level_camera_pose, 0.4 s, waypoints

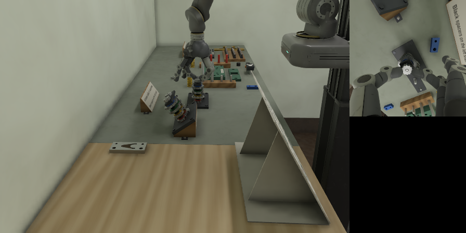R 91 426 1462, 0 100 -1, -80 0 60, 19, tips 0 -24 159, 30 95 176, 0 19 161, -30 95 176. Base. Camera 552, -1 38 92, 100 3 0
R523607615500600499420500560019t500500500i500500500m500500500r500500500 B500500500

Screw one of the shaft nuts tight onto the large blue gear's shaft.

R523607616501600500491500600004t500518490m500474484r500499500
